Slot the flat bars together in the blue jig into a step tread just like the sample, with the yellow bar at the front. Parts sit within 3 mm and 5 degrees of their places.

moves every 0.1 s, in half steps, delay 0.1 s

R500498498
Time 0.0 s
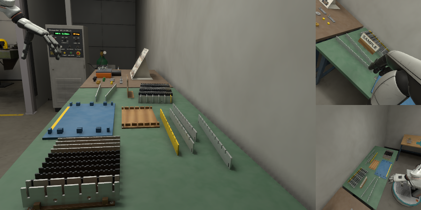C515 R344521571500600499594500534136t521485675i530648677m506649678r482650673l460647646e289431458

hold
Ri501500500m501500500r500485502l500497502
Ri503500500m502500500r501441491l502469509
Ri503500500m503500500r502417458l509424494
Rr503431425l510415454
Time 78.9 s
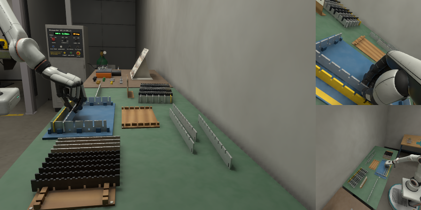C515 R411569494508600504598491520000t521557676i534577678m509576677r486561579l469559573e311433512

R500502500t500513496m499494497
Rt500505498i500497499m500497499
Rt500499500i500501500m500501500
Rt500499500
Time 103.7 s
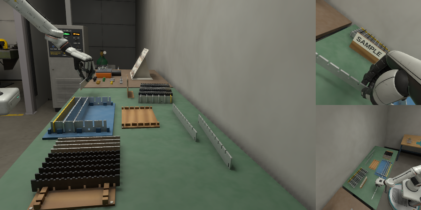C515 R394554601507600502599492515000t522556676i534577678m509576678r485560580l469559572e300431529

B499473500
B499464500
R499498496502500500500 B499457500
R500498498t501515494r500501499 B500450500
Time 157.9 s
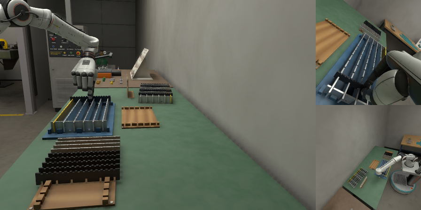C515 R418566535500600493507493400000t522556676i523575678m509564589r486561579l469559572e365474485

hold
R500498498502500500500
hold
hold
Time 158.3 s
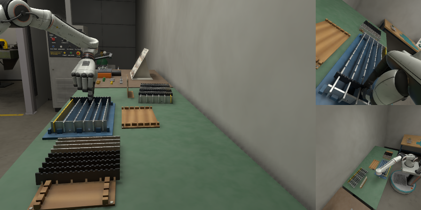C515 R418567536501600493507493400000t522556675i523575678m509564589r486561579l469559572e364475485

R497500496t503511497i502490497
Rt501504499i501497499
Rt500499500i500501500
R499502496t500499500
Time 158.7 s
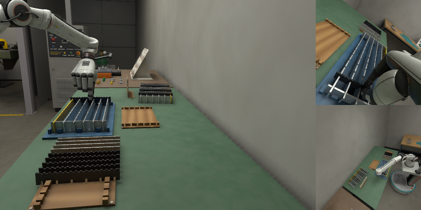C515 R418567536501600493507493400000t522555676i524576678m509564589r486561579l469559572e364474485

Rt500498500i499502500
Rt500498500i499502500
Rt500497500i499503500
hold
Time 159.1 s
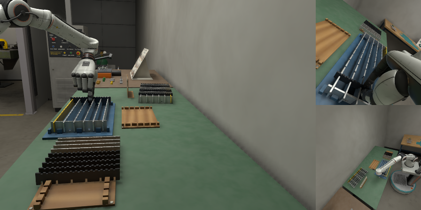C515 R418567535501600493506493400000t521553676i523578678m509564589r486561579l469559572e364474485

Ri499503500m500499502r500499501l500499501
R498496498i499504500m500497505r500499505l501498505
R498484498m500496507r500498505l502496506
R499470496m500499509r500498509l501498507
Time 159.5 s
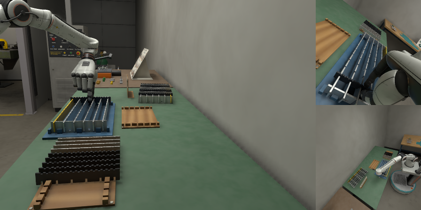C515 R418567535501600493507493400000t521551676i523581678m509562593r486559582l469558575e364474485

R502454489i500501500r500499506
R504450479t500499501m500499505r500500505l500500503
R509460450500498500500m499500503r500500503l500500502
R517476422m499500503r500500503l500500502
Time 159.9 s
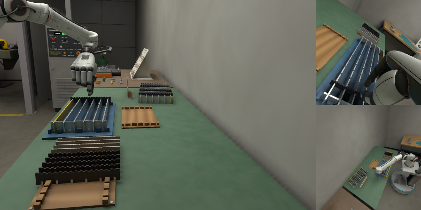C515 R419558533501600493507493400000t521550676i523583678m509560602r486558590l469556581e364470482

R521490403m500501503r500500503l501500503
R523496392500500500500r500499502
R525502388500498500500m500501502
R523502388500498500500l500500501
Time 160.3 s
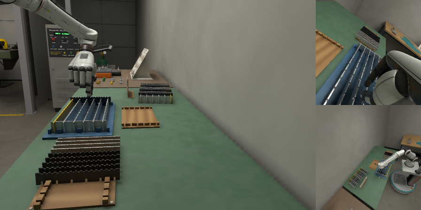C515 R424556512501600494508494401001t521550677i523583678m509561605r486557593l470556584e363456470

R523502388
R525502388500500500500
R525502388
R525502388498498500500
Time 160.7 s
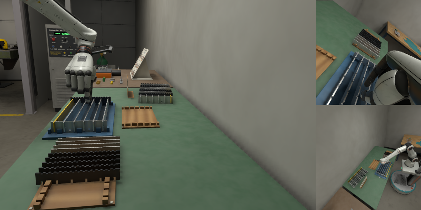C515 R429558488501600496510496401001t521550677i523583678m509562606r486557594l470556585e361446456

R525504388498498500500
R524504386
R525502388500500498500
R527502388500498498500
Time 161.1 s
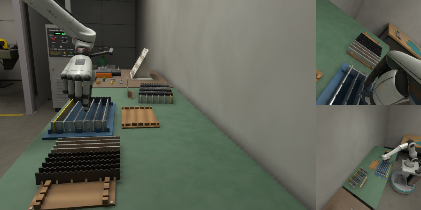C515 R434559465500600497511497401001t521550677i523583678m509562606r486557594l470556585e359440444

R525502390
R525504390
R525504390498500498500
R525504390500498500500
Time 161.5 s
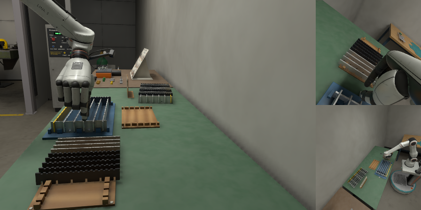C515 R440560441500600498512498401001t521550677i523583678m509562606r486557594l470556585e357437434

R525502390
R525502390
R527502388498498498500
R525502390
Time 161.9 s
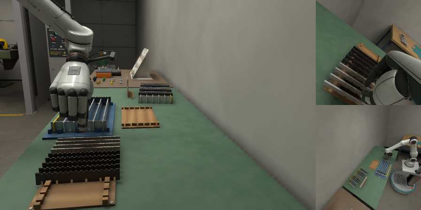C515 R445561418499600500513500401001t521550677i523583678m509562606r486557594l470556585e356435426

R525504388
R525504390500500498500
R525504392
R524504394498498498500
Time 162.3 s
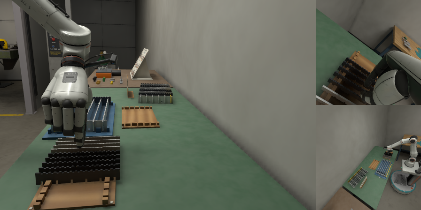C515 R450562394499600501515501401001t521550677i523583678m509562606r486557594l470556585e358435420

R519508411
R516510428
R512512453
R508512474
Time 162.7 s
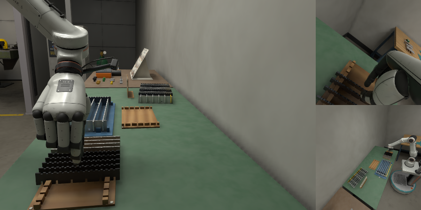C515 R454564377499600501516501401001t521550677i523583678m509562606r486557594l470556585e361437415

R502508489498500498500
hold
hold
hold
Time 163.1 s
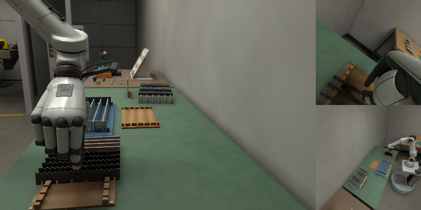C515 R455566375500600500516500401001t521550677i523583678m509562606r486557594l470556585e363438414

hold
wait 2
R498500502
hold
hold
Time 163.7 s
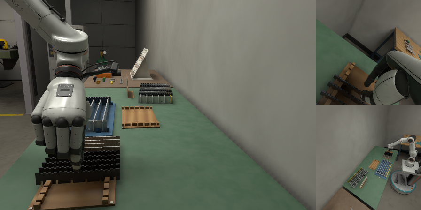C515 R455566375500600500516500401001t521550677i523583678m509562606r486557594l470556585e363438414

hold
R500506498
R499514496
R499522496
R498524498
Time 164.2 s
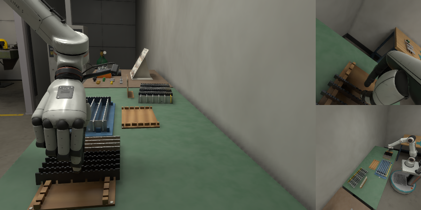C515 R455567375500600500516500401001t521550677i523583678m509562606r486557594l470556585e365438414

R498520498
R500516498
R499512496
R500510498500500498500t500504500i500498500
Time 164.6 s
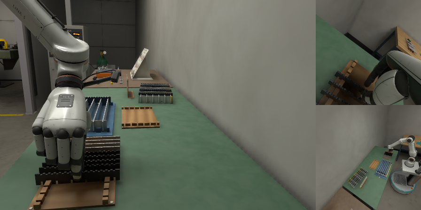C515 R455572374500600500515500401001t521550677i523583678m509562606r486557594l470556585e367439414

R498504502t500506500i500496500
R497500509t500501499i500496500
Rt500499499i500496500
Rt500497500i500495500
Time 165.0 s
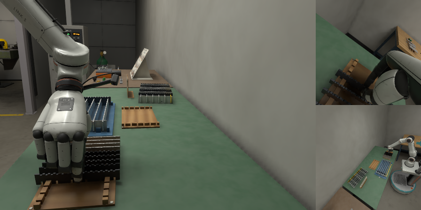C515 R455574375500600500516500401000t521554677i523580678m509562606r486557594l470556585e368440414

Ri501495500
Rt500499500i500498499
Rt501506498i501493497m500500497r500501498l501500498
Rt501512496i502488495m500499495r500500496l501501496
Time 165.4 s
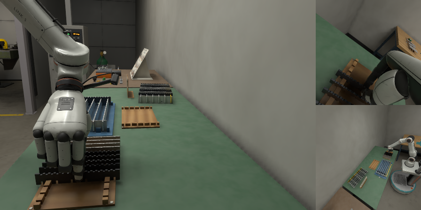C515 R455573375500600500515500401000t521554676i523576679m509562606r486557594l470556585e368440414

Rt501514496i502486495r500500496
Rm500500495r500500496l501501496
R498496500i502486495m500500495r500500496l501501497
R498486500r500500496l500501497
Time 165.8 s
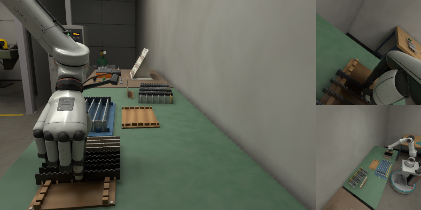C515 R455574375500600500515500401000t522556675i523576678m509561600r486557589l470557580e368440414

R498470500m500500496r500501496l500500497
R498450502m500500496r500501496l500501497
R497438509
R491444530t502513496m500500496r499501497l500501497
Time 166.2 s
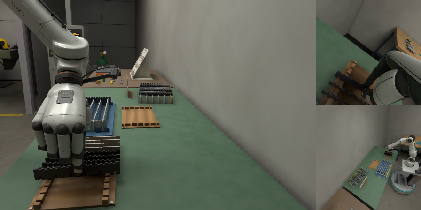C515 R455568375501600500515500401000t521556676i523576678m509562595r486558584l470558576e364438414

R483462556500502502500
R478480583499502504500m500501497r499502498l500501498
R473488602
R473492608498500502500m500502498r500502498
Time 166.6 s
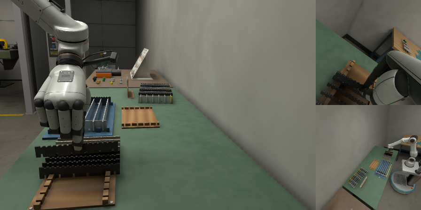C515 R452559386500600499514499401000t521556676i523576678m509562591r486559581l469559573e358435418

R471496609499502504500
R472498607
R473498608501502504500
R472498607
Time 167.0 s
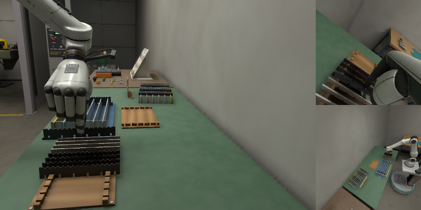C515 R446557409499600497514497401000t521556676i523576678m509564589r486560580l469560573e355435423

R473498608501502504500
R473498608
R472498607501500506500
R471496609
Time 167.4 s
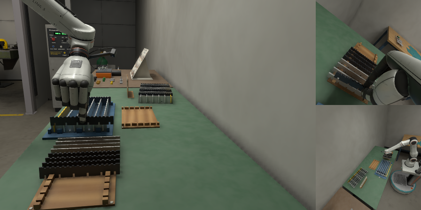C515 R441557432498600495512495401000t521556676i523576678m509564589r486560579l469560573e356436430

R473496608503502504500
R473498608501502504500
R472498607501502504500
R472498605501502504500
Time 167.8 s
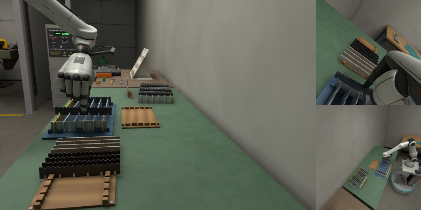C515 R435556456496600494511494401000t521556676i523576678m509564589r486560579l469560573e359439439

R472496607
R472496607501502504500
R472496607
R474498604501502504500
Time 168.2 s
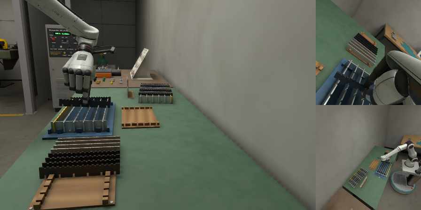C515 R429555479494600492510493401000t521556676i523576678m509564589r486560579l469560573e361444451

R472498605
R474498604501500504500
R473498600
R479504585502502502500
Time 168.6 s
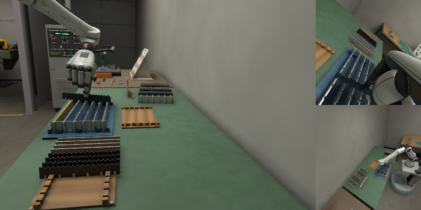C515 R424554502492599491509492401000t521556676i523576678m509564589r486560579l469560573e364452463

R483508566502502502500
R489512543
R494512521
R497508507t503513495r499501500
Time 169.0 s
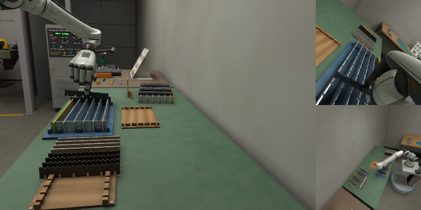C515 R420556517491599491508491401000t521556676i523576678m509564589r486560579l469560573e365460473

R498502500
R500498498
hold
hold
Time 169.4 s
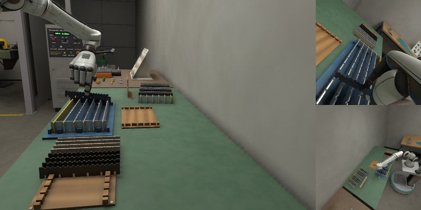C515 R420557518491599492508492401000t521556675i523576678m509564589r485561580l469560573e365461474

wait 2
R499496496
hold
R499498496
hold
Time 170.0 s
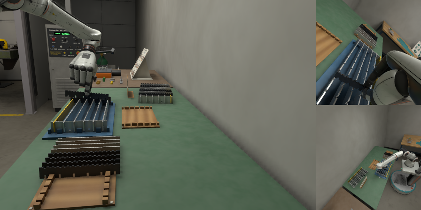C515 R420557518491599492508493401000t521556675i523576678m509564589r485561580l469560573e365461473

hold
R498498498498500500500
R498502498
R500506498498500500500
R500508498498500500500
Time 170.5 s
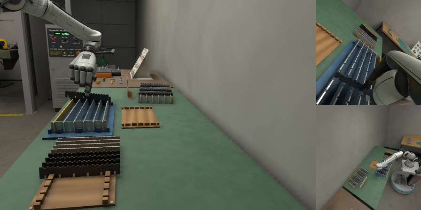C515 R420558518490599491508491401000t521556675i523576678m509564589r485561580l469560573e365462474

R500508498
R498508498
R496506503
R497502507
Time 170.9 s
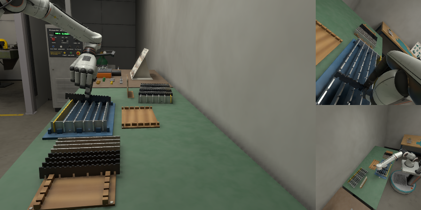C515 R420560518490599490508490401000t522556675i523576678m509564589r485561580l469560573e366463475

R499502504
R499502496
R500502490
R499502494
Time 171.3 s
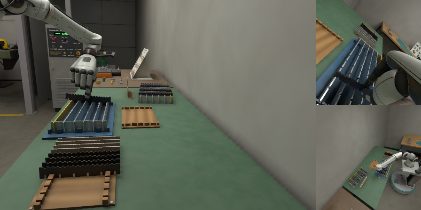C515 R420561519490599490508490401000t522556675i523576678m509564589r485561580l469560573e366464476

R498502500
R498504502502500498500
R499504494501500496500
R499502492501500496500
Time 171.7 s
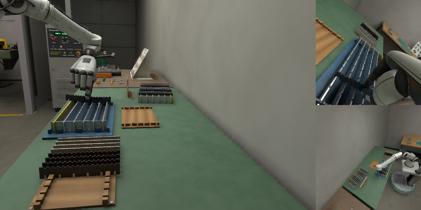C515 R420562519491599490508491401000t522556675i523576678m509564589r485561580l469560573e366464476

R500502498501500496500
R498504502501500494500
R498506500501500494500
R497508496501500494500
